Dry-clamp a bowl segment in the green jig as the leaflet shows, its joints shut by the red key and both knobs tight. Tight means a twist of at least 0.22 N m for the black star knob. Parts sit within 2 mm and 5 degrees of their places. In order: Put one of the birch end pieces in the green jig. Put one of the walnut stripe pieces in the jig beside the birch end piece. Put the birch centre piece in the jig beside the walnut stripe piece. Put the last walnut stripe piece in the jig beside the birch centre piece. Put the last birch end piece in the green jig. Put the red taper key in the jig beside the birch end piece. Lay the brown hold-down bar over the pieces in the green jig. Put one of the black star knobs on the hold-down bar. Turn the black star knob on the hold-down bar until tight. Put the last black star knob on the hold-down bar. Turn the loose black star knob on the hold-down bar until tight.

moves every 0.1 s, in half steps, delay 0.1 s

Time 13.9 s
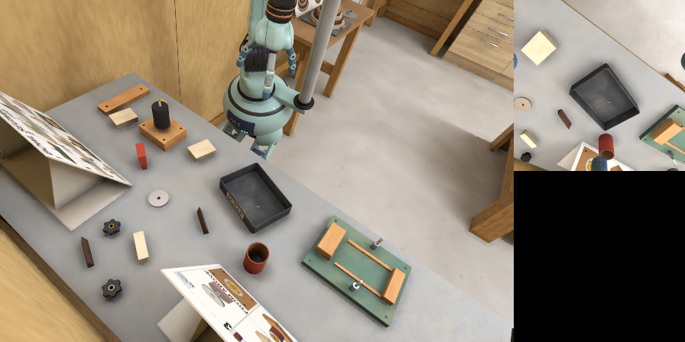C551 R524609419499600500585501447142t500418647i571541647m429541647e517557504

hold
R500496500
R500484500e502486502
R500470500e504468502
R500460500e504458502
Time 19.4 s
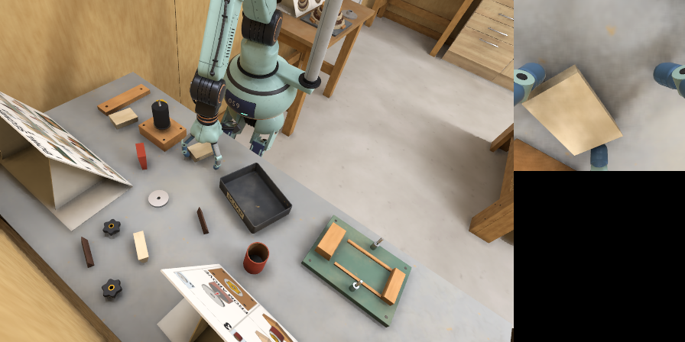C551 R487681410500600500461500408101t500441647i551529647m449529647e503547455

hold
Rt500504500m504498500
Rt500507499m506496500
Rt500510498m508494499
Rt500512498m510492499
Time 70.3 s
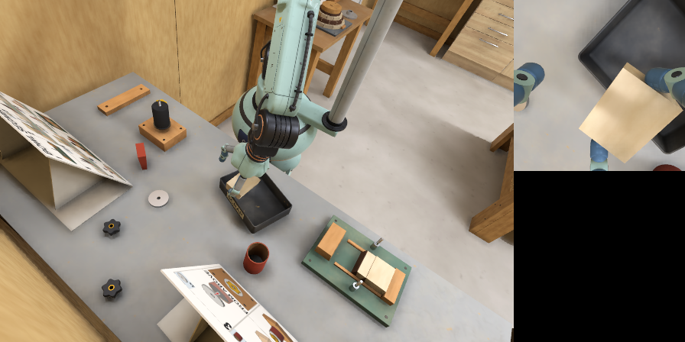C551 R514657370478594525571533438090t500440646i544526646m458524647e531535414

R617502438500496500500
R617502438
R617502438498498500500
R616502440498496500500
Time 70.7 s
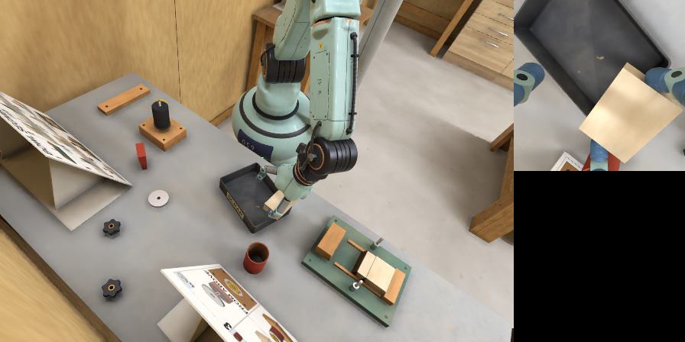C551 R540657356477594524573533440090t500440646i544526646m458524647e540540404

R620502439500496500500
R618504442500496500500
R608506447498496500500
R597508452498498500500
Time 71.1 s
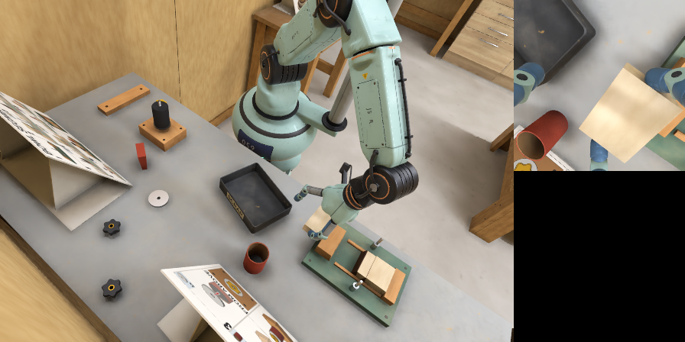C551 R565657343475594523574534442090t500440646i544526646m458524647e553548393

R582510462498498502500
R567514468
R548516478
R529518486
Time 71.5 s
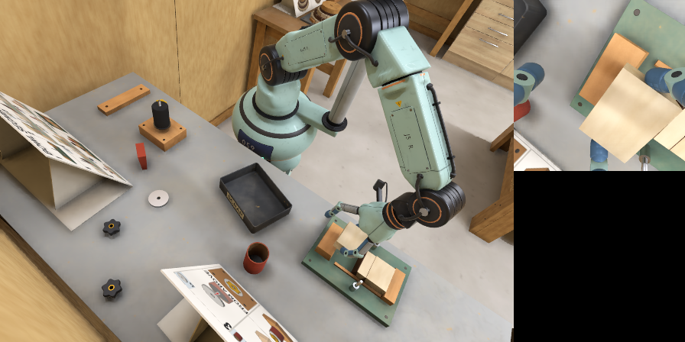C551 R583659334473594522574535443090t500440646i544526646m458524647e564558386

R513510492
R504504498
hold
hold
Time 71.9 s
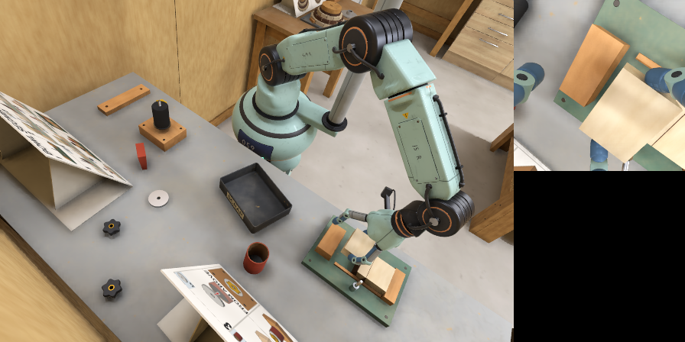C551 R587661332473594522574535443090t500440646i544526646m458524647e567561384

R498512500500498500500
R498526500498496500500
R498536500498496498500
R500538500
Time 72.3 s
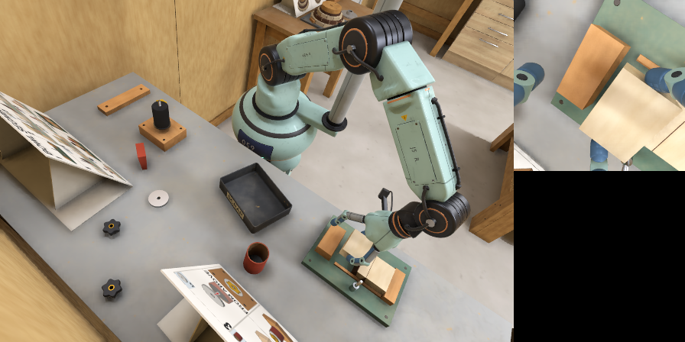C551 R587665332473594520575534444090t500440646i544526646m458524647e567562383

R500536500
R502528500498498500500
R502524498
R504520498
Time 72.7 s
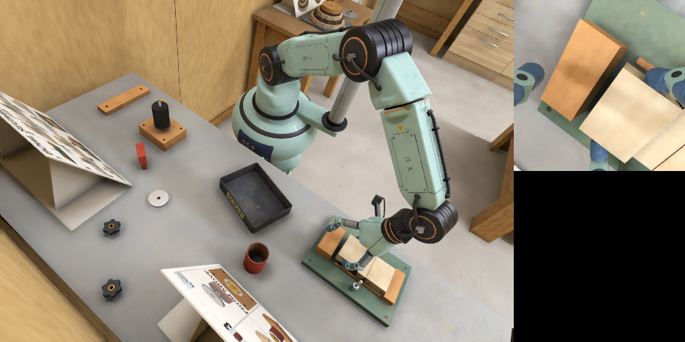C551 R587672332473594519576534445090t500440646i544526646m458524647e568565381

R503512496
R506506497
hold
R500502500
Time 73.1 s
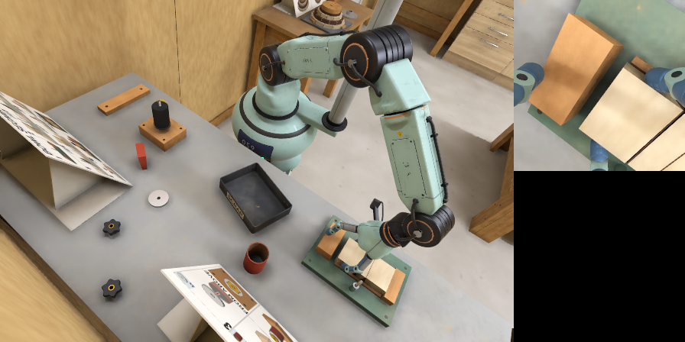C551 R588675331473594519576533445090t500440646i544526646m458524647e569567381

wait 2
Ri497498500m501500500
Ri499499500
R500500500t500499500i501501500m499501500
R498496500t500496500i502502500m498502500
R492478503t500494500i503503500m496503500
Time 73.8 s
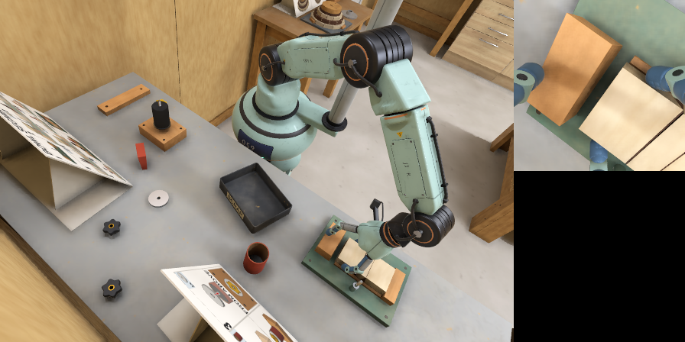C551 R588675331473594519576533445092t500440646i546526646m456524647e569567381

R481460508500500498500t500499500i506504500m491506500
R450456522498500496500t500503500i504503500m493504500
R420462538497502494500m496503500
R399476548497502492500
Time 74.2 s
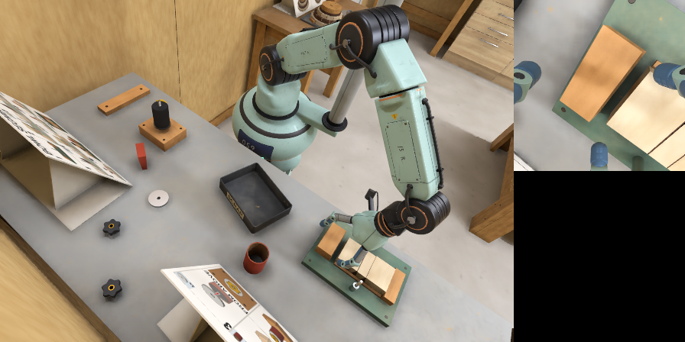C551 R577666336476595518577530444103t500439647i551530646m449529647e561556387

R387488552497502492500
R384494554497502492500t500501500
R382496554497502492500
R382494554497502492500
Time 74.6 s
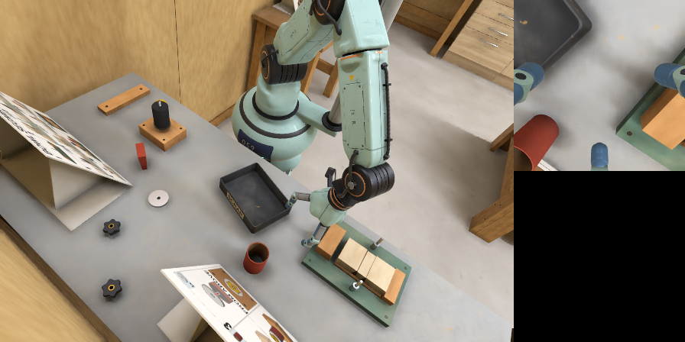C551 R556665346482597516578524442103t500440646i551530646m449530647e549546395

R382490554497502492500
R384488554497502492500
R384488554497502492500
R384488554497502492500
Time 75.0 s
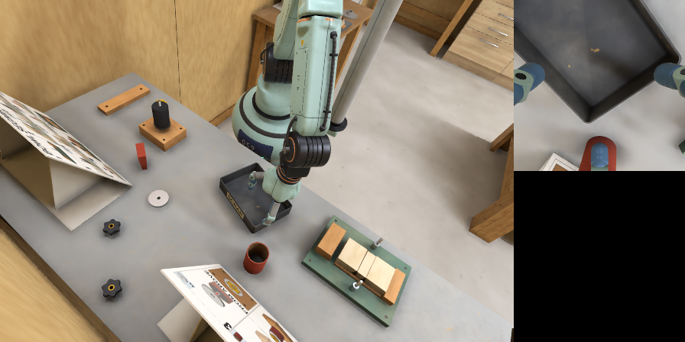C551 R530663358489599513579517440102t500441646i551530646m449530647e535538407

R382488554497504492500
R381490552499502494500
R381492552499502494500
R382494554497502492500
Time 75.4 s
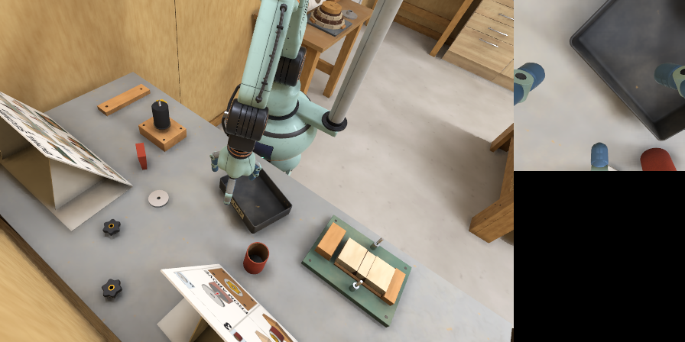C551 R505661370496599511578510439102t500441646i551530646m449530647e526534417

R382494554497502492500
R381494552497502494500
R381494552497502494500
R381492552499502494500
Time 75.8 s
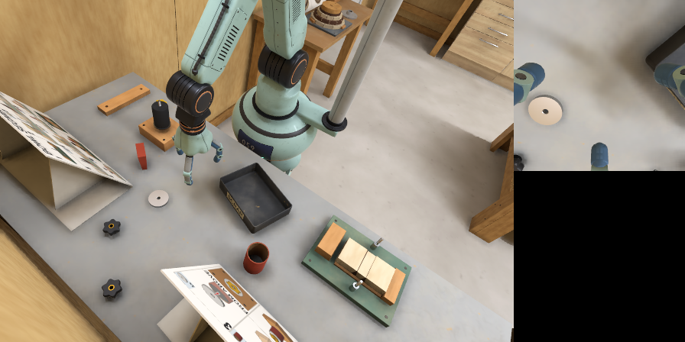C551 R476659384504600507578501437102t500441646i551530646m449530647e515534423

R383490552499502492500
R393492549499502494500
R405496544499502494500
R420500536500500496500
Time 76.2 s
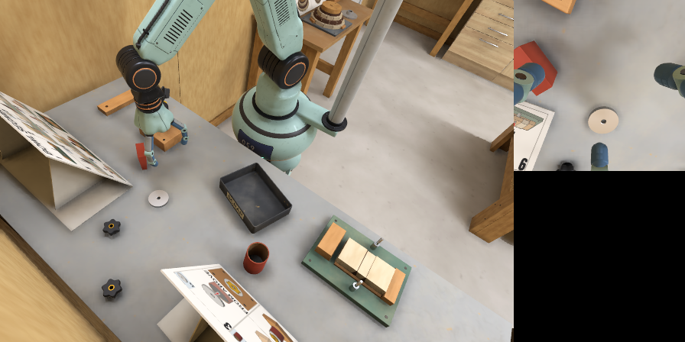C551 R456658394510599506577496436102t500441646i551530646m449530647e506537424

R433504530500500496500
R454510522
R473516513500502500500
R487512506
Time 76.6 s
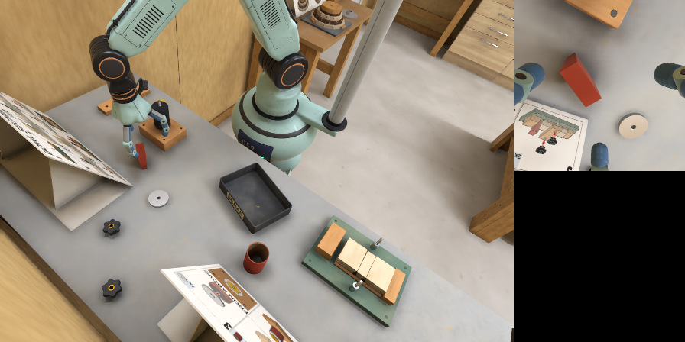C551 R443660400513599505576493435102t500441646i551530646m449530647e495542424

R496504502500500500500
R500500500
hold
R502502500t500506500i495496500m505497500
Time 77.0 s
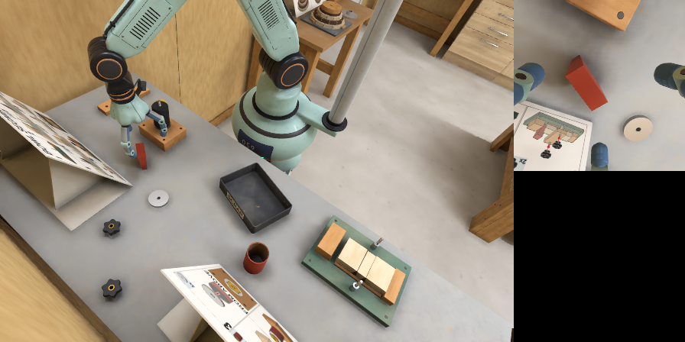C551 R442660400513599505576493435102t500441646i551530646m449530647e495542424

R504518502t500502500i497498500m503498500
R508536501t500511500i486492500m514492500
R508548501t500507500i495497500m504498500
R508550501t500507500i495497500m504498500
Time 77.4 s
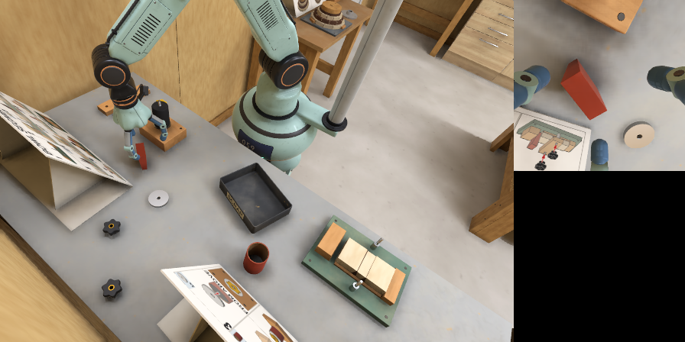C551 R444667401513599505576493435082t500450647i542524647m458525647e492545423

R508542501t500502500i492495499m508495499
R506530501498502502500t500513498i479488495m522487495
R502516502t500501500i501501500m500499500
R500506502500500500500i507504501m493504501
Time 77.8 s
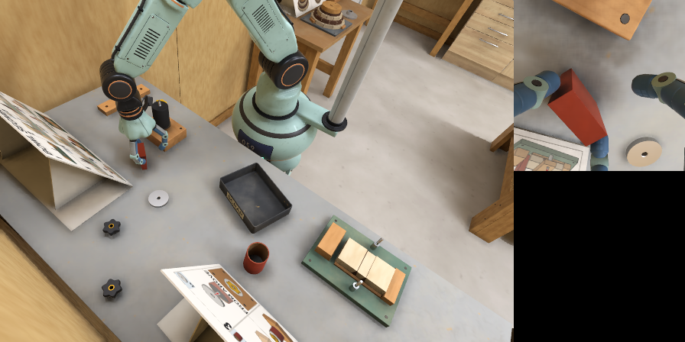C551 R445674401513599504575493435060t500457646i530517644m469518645e490547421

Rt500495501m488506502
Rm494503500
Rt500509500m507496500
hold
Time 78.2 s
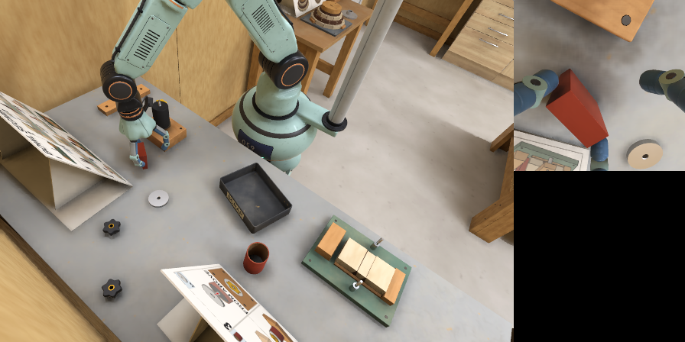C551 R445674401513599505576493435079t500453647i541523646m458524647e490547421

hold
hold
Rt500504499m505497499
Rt500506500m507495499
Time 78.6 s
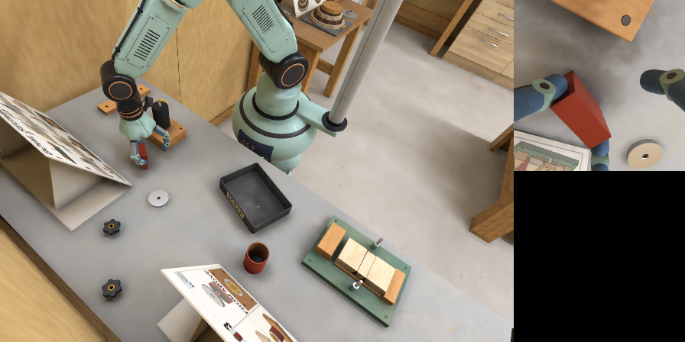C551 R445674401513599505576493435068t500461647i541524646m466521647e490547421

Rt500507499m508493498
Rt500508499m508491498
Rm508489497
Rt500508498m508487497
hold
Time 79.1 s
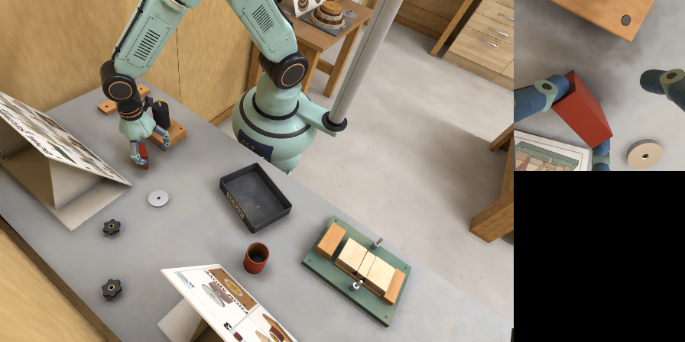C551 R445674401513599505576493435066t500462647i541524646m467521647e490547421

hold
R507478495500502500500
R519456490500504500500
R546448476500508500500
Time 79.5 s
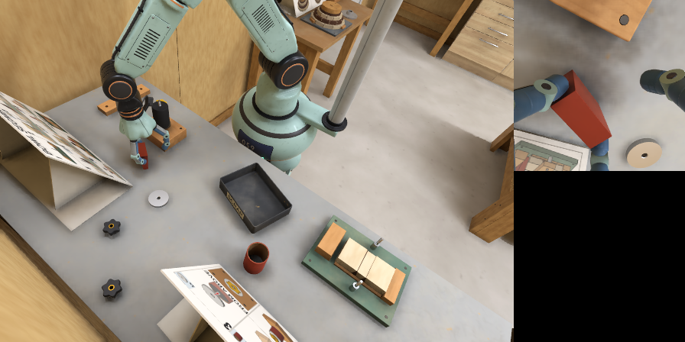C551 R446671400513599504575493434067t500462647i541524646m467520647e493544422

R574452463500514500500
R597464450498520500500
R610474444498522500500
R614480444500522498500
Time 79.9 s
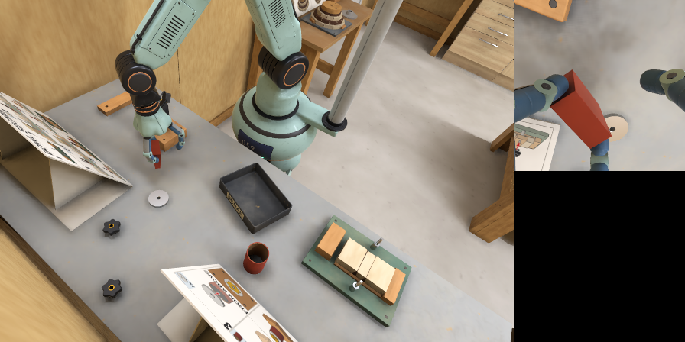C551 R460662393512599503568493427067t500462647i541524646m466519647e504538423

R614484442500524498500
R614486442498524498500
R618484442498524496500
R616482442498524496500
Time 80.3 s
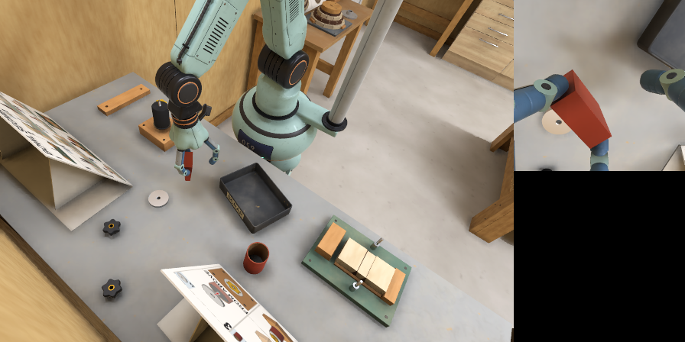C551 R488658379512599500553494415067t500462647i541524646m466519647e520532424

R616482442498522496500
R618486442498522496500
R618490444497524494500
R618494444497524494500
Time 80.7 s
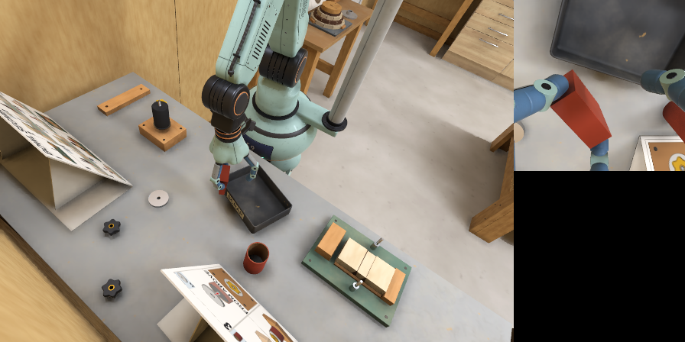C551 R510655368512599497539493408067t500462647i541524646m466519647e526531425

R618496444499524494500
R620498443499522494500
R618500444497522494500
R620500443497524494500
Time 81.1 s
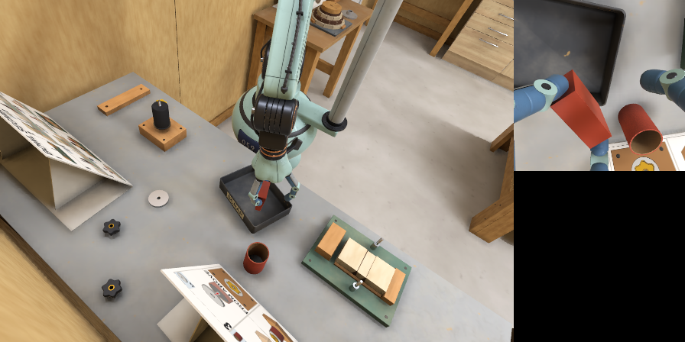C551 R539654354514599494520491402067t500462647i541524646m466519647e533532419

R620498443497524494500
R618498446497522494500
R616496446497522494500
R607496449499520494500
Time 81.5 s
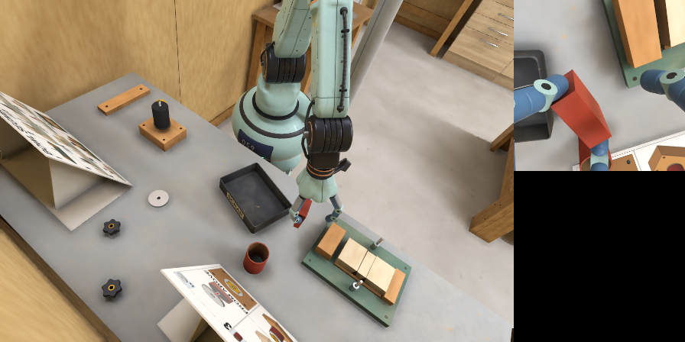C551 R561654344515598491505490401067t500462647i541524646m466519647e539534413

R595498454499518494500
R580502462498516496500
R565508470498512496500
R546514478500508496500
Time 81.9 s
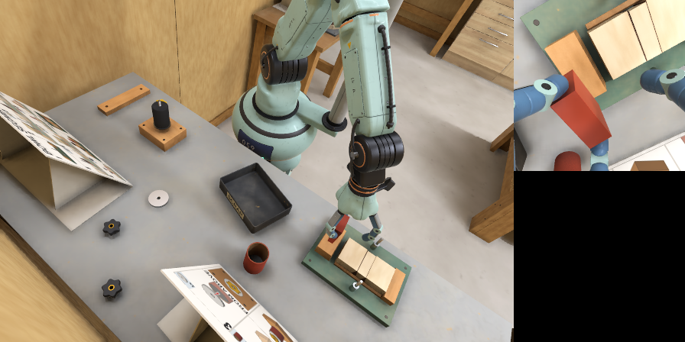C551 R582653334515598488490489401067t500462647i541524646m466519647e547539405

R529516486500506498500
R513510492
R504504498
hold
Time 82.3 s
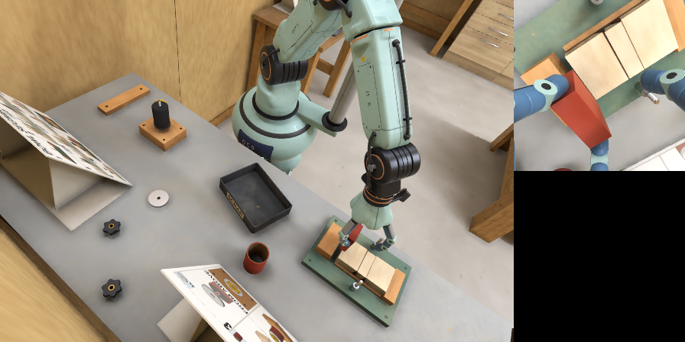C551 R589656330516598487486489402067t500462647i541524646m466519647e551542401

R500500500500500498500
R500500500
hold
hold
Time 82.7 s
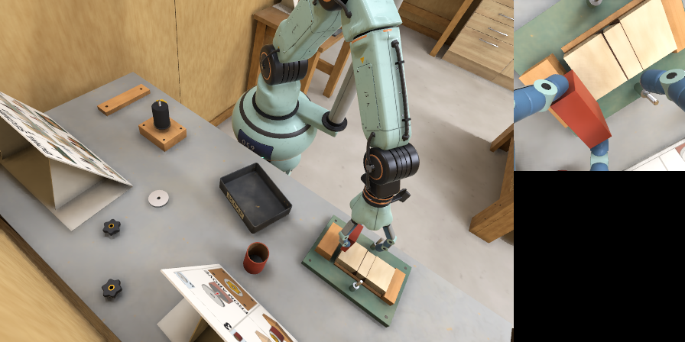C551 R589656330517598487485489402067t500462647i541524646m466519647e550542401

R496508502
R495516507500502498500
R495522507
R495522505498502498500
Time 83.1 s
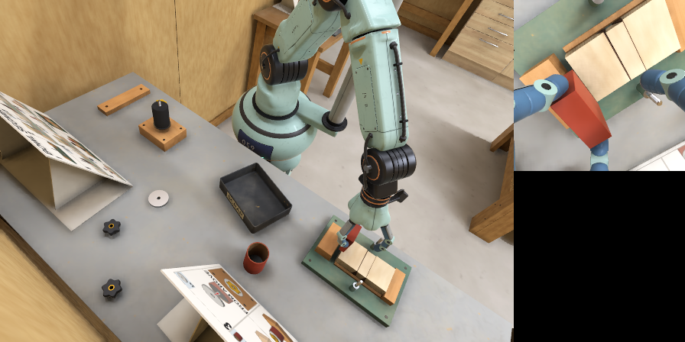C551 R589658331517598487485489402067t500462647i541524646m466519647e550542401

R496522502
R498524502
R500524500
R500520498
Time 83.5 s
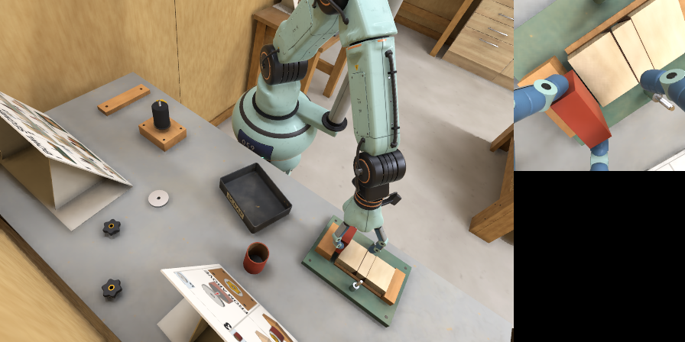C551 R588663332518597486484489402067t500462647i541524646m466519647e551543399

R500518498
R502516500
R502512500
R502506500
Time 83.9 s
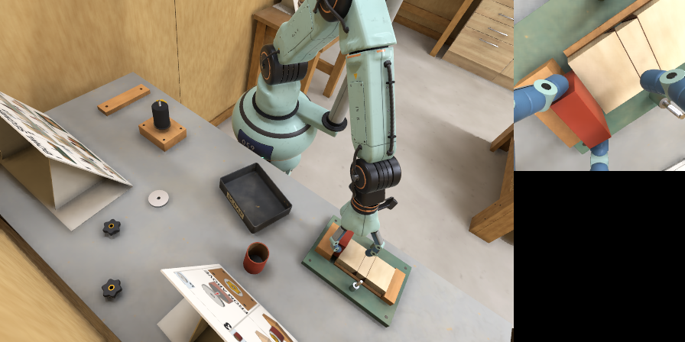C551 R588667331518597486484489402067t500462647i541524646m466519647e551545397

R500502500
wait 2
Rt500501500m501500500
Rt500499500m500500501
Rt500498500i502501500m498501500
Rt500496500i504502500m497501500
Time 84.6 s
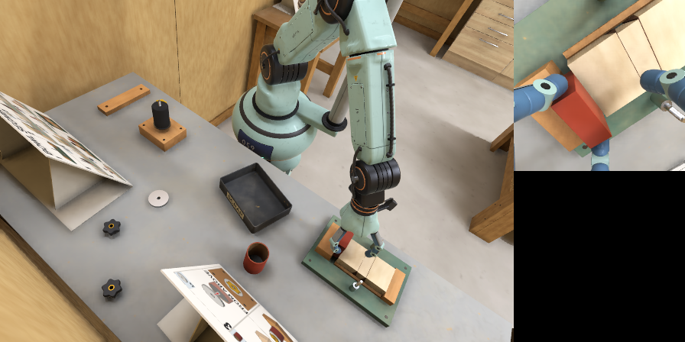C551 R588668331518597486484489402069t500460647i541524646m466521647e552545396

Rt500490500i507504500m491504499
Ri503502500
Ri499499500m494503499
Rt500499499i496498500
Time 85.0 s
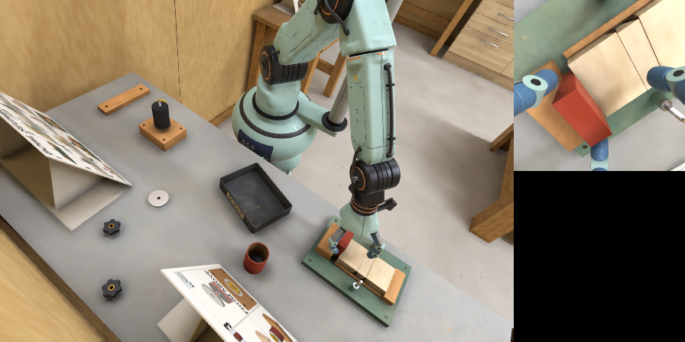C551 R588668331518597486484489402084t500451647i546526646m458524647e552545396

Rm500499500
Rm501500500
R494488503
R485468510
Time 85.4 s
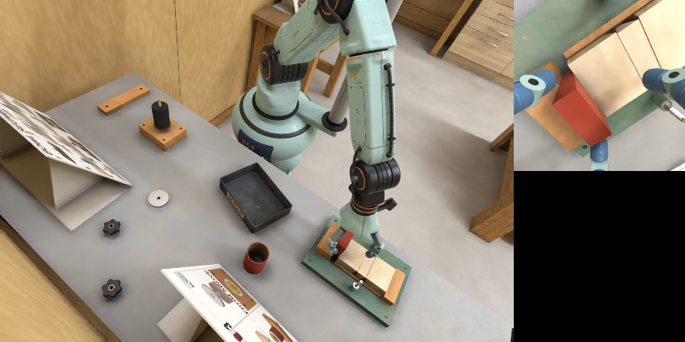C551 R588668331518597486484489402082t500451646i543525646m458525646e552545396

R465456524502496500500
R435456546502490502500
R411462561502488504500
R398472573502486504500
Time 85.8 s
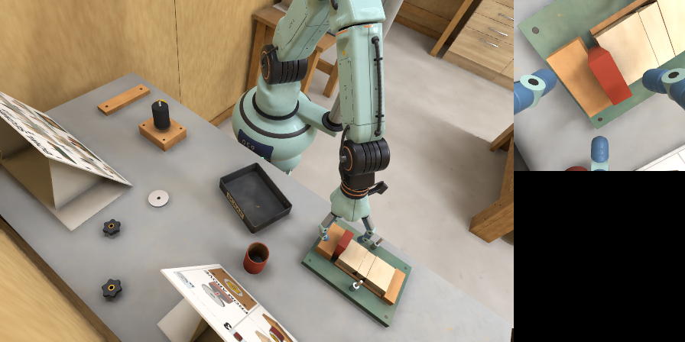C551 R578659339518598487489489401082t500451646i542525646m458525646e546539404

R392482577504486503500
R391488580505486505500
R391492580503484506500
R389492580505484505500
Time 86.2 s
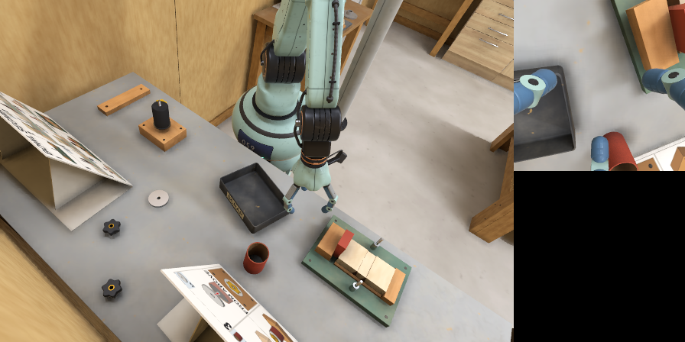C551 R552655358517598491501490400082t500451646i542525646m458525646e535530423

R389490582505484505500
R389490582505486505500
R391490584505486505500
R391488584503484506500
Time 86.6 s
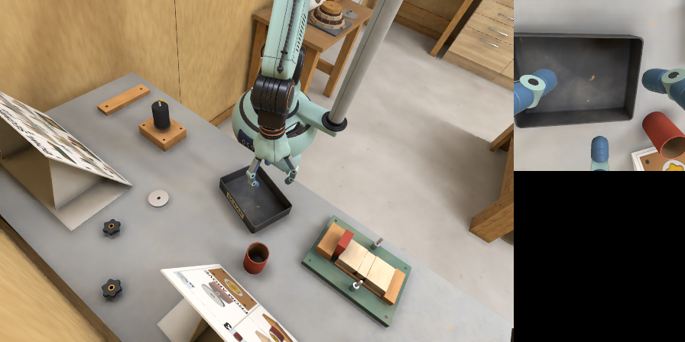C551 R528652376516599494512492401082t500451646i542525646m458525646e532527437

R391488584503484506500
R391486584505486507500
R393486581503486508500
R393486583503484508500
